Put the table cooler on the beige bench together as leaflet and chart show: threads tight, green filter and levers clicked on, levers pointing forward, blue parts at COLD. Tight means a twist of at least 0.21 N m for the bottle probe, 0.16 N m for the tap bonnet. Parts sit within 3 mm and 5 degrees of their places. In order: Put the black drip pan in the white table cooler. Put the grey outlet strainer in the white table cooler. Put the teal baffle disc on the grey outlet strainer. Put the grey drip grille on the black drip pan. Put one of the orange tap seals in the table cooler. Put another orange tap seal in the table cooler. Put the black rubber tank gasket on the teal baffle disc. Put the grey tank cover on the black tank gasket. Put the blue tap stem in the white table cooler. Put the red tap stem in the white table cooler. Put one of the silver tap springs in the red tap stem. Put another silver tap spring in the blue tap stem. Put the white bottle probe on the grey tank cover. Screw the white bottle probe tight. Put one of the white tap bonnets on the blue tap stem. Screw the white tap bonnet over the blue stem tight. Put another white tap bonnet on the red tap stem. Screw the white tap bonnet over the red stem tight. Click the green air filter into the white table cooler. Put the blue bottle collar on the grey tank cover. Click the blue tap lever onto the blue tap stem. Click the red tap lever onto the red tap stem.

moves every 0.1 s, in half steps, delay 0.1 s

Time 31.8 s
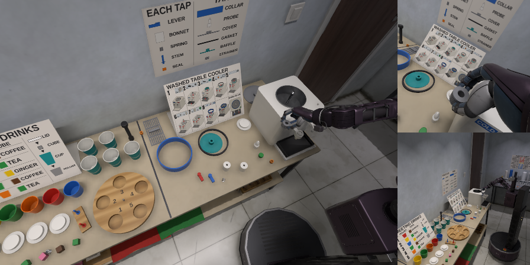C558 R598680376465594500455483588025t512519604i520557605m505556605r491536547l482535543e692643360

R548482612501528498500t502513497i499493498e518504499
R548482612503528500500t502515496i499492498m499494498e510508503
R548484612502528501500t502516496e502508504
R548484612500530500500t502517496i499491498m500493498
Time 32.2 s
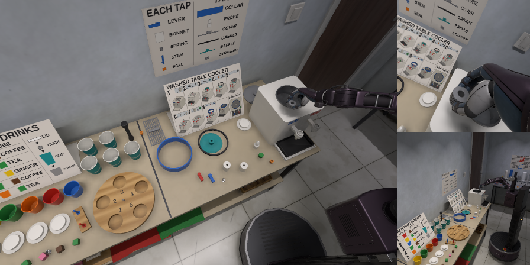C558 R608676399466594507473483595025t512519604i520556605m505556605r491536547l482535543e696644360

R544488604501528498500
R530510576503520500500
R517530543503512500500
R507526518
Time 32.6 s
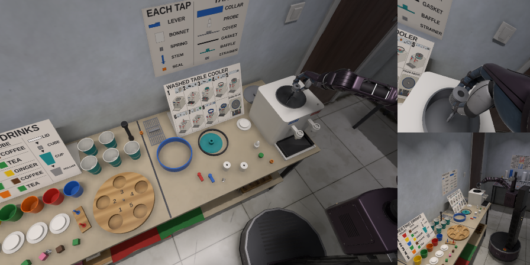C558 R618675420467594513490483598024t513519604i520557606m505556605r491536547l482535543e695647361

Rt501512497i499494498m500496498
hold
hold
hold
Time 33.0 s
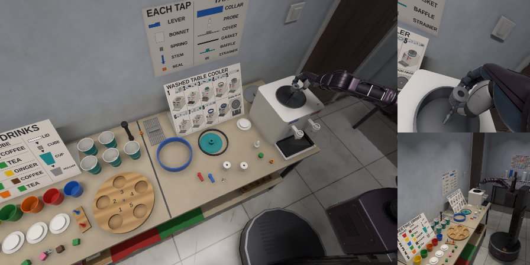C558 R619678423468594514493483598025t513519604i520557605m505556605r491536547l482535543e695649362

hold
hold
R496498495
hold
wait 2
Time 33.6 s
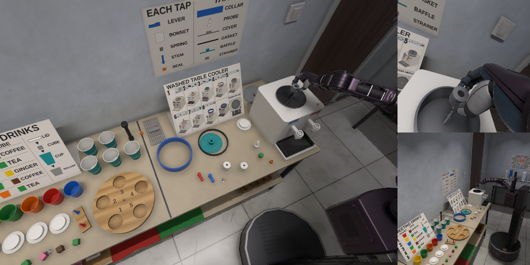C558 R619678423468594514493483598025t513519604i520557605m506556605r491536547l482535543e695649362

R503504500494500498500
R507510500491500496500
R506510502
R503508500
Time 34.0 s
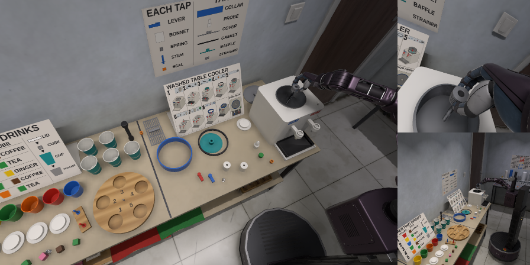C558 R619679423469594511492486599025t513519604i520557605m506556605r491536547l482535543e694649362

hold
hold
hold
R497500498
R497504498
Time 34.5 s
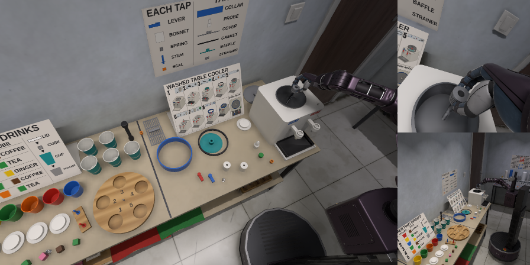C558 R620681423470595510492487599025t513519604i520557605m506556605r491536547l482535543e695650362

R497508498
R498512496
R498522496
R498534496
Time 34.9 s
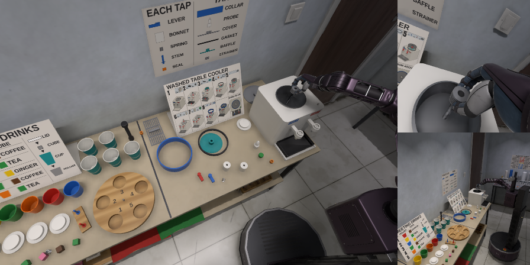C558 R620683423470595510492487599025t513519604i520557605m506556605r491536547l482535543e695650363

R498546499e504516505
R498554499e504518505
R500556497
R498556496
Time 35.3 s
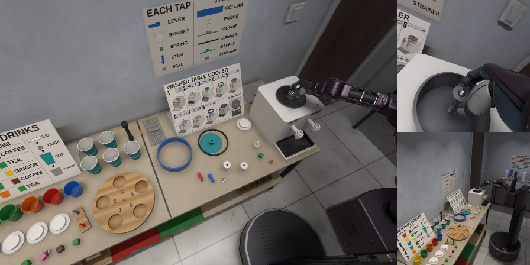C558 R620693423470595510492487599025t513519604i520557605m506556605r491536547l482535543e696654364

R498552496
R498546499
R498532499
R498520496
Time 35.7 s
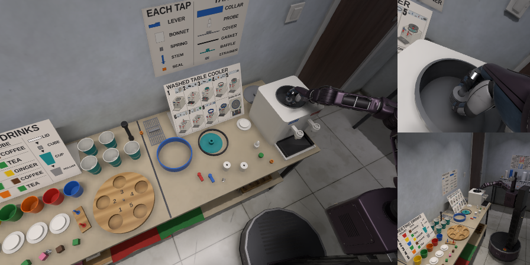C558 R620703423470595510492487599025t513519604i520557605m506556605r491536547l482535543e696659365

R498508496
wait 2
Rt501506499i499496499m500498499
Rt500501500i500500501m500499500
Rt500498500i500502500m500502500
Rt500496500i500504500m500504500
Rt500491500i500510499m500511500r500500501l500500501
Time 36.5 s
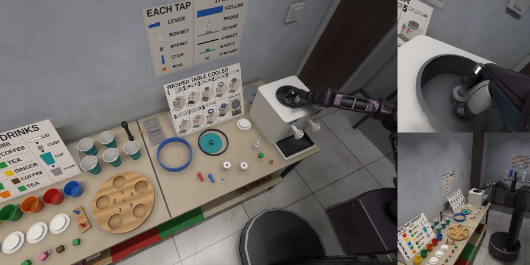C558 R620705423470595510492487599027t512518604i520558606m506557605r491536547l482535543e696661365

Rt500493500r500500503l501498503
Rt500496500i500505500m500506500r500499504l500499503
Rr501497504l501498503
Rr500498504l500499504
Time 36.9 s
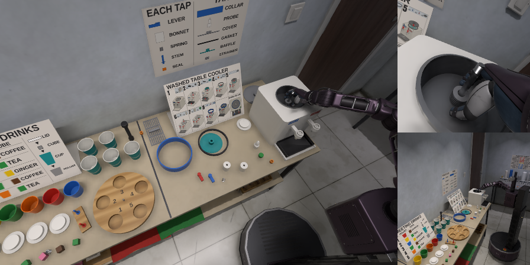C558 R620705423470595510492487599044t512510604i520568605m506568605r491536550l482534545e696661365

Rt500501500r500499504
hold
Rl501500501
Rl501500501
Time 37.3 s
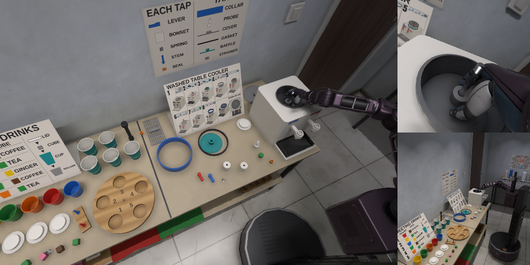C558 R620705423470595510492487599044t512511604i520568605m506568605r491534555l482533549e696661365

R498494499t500499500i500501500m500501500
R498476499
R498452496e500472493
R498428496e494458491
R498412496498500499500
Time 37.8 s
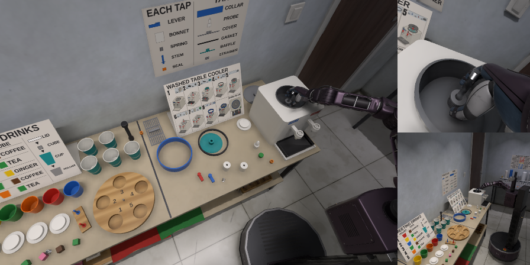C558 R620700423470595510492487599045t512510604i520568605m506568605r491534555l482533550e696658365

R498404496499500492500
R500408493500498480500
R503428490499496462500
R505450486498494450500e440446479
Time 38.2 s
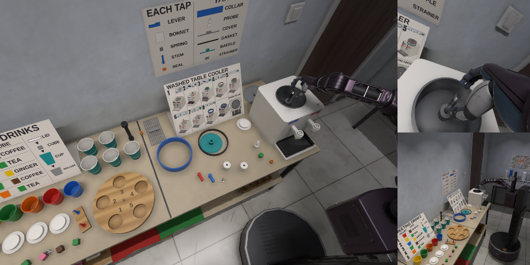C558 R621682423476596510491488599046t512510604i520568605m506569605r491534555l482533550e693649362

R503472490498494463500e455460483
hold
hold
hold
